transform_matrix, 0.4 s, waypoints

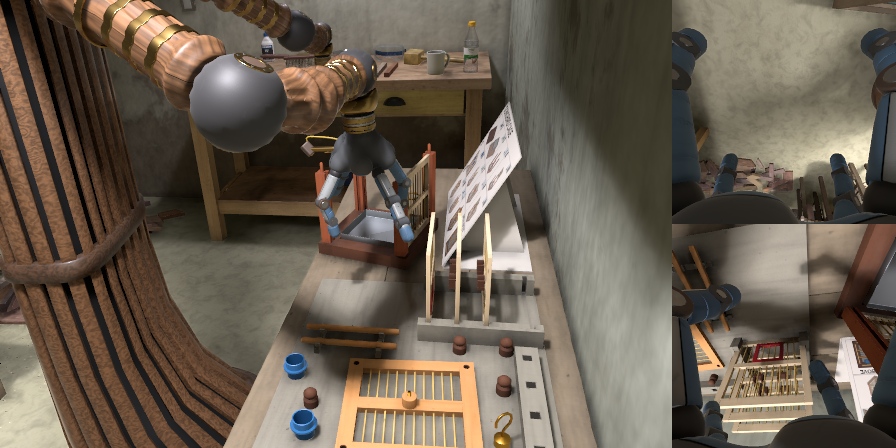R 542 -99 180, 5 -4 -100, 87 50 2, 115, tips 0 -73 179, 146 0 157, 0 61 179, -146 0 157. L 366 938 105, 0 0 -100, 67 -74 0, 195, tips 0 110 179, 110 0 179, 0 -110 179, -110 0 179. Camera 584 -1123 673, -9 89 -44, 100 7 -7
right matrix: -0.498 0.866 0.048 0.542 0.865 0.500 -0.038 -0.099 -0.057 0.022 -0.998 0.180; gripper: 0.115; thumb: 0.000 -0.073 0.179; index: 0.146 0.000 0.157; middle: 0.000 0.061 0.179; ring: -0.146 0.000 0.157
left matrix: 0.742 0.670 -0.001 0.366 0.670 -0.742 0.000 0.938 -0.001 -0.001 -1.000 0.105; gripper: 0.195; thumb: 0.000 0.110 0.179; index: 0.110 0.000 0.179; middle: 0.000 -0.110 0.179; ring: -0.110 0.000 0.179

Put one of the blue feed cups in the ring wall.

right matrix: -0.549 0.834 0.051 0.507 0.833 0.551 -0.058 -0.171 -0.076 0.011 -0.997 0.160; gripper: 0.080; thumb: 0.000 -0.055 0.179; middle: 0.000 0.042 0.179
left matrix: 0.746 0.666 -0.007 0.366 0.666 -0.746 -0.004 0.939 -0.008 -0.002 -1.000 0.106
